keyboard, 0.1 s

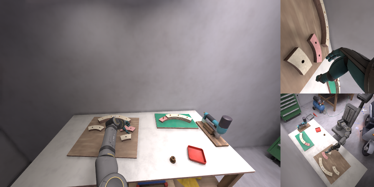R -92 573 541, 51 86 7, -11 -1 99, 58, tips 12 4 105, 17 74 106, 4 75 105. Base. Camera 670, 0 44 90, 100 0 0

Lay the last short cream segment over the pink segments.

> a6 f7 s4 q1 l3
